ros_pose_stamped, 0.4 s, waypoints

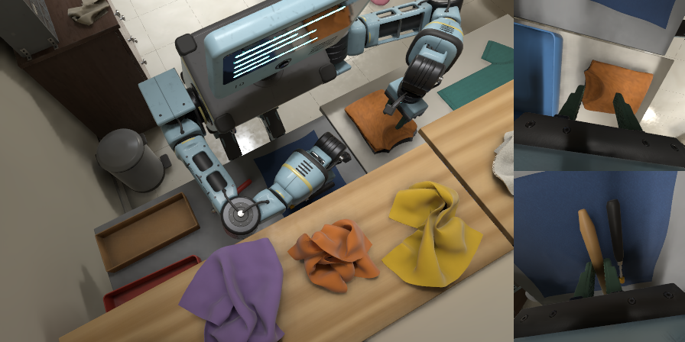R 348 36 50, 0 -21 -98, 100 1 0, 17. L 335 330 190, 0 0 -100, -100 1 0, 50. Base. Camera 610 -234 1045, -35 13 -93, 47 88 -6
right_pose: {position: {x: 0.3485, y: 0.0362, z: 0.0505}, orientation: {x: 0.699, y: 0.707, z: -0.075, w: 0.076}}
right_gripper: {position: 0.0167}
left_pose: {position: {x: 0.3353, y: 0.3303, z: 0.1895}, orientation: {x: 0.703, y: -0.711, z: -0.003, w: 0.000}}
left_gripper: {position: 0.0501}
base: {forward: 0.0000, left: 0.0000, turn_left: 0.000}

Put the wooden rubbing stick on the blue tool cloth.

right_pose: {position: {x: 0.3504, y: 0.0361, z: 0.0440}, orientation: {x: 0.699, y: 0.707, z: -0.074, w: 0.075}}
right_gripper: {position: 0.0108}
left_pose: {position: {x: 0.3356, y: 0.3298, z: 0.1896}, orientation: {x: 0.703, y: -0.711, z: -0.003, w: 0.000}}
base: {forward: -0.0002, left: 0.0000, turn_left: 0.000}
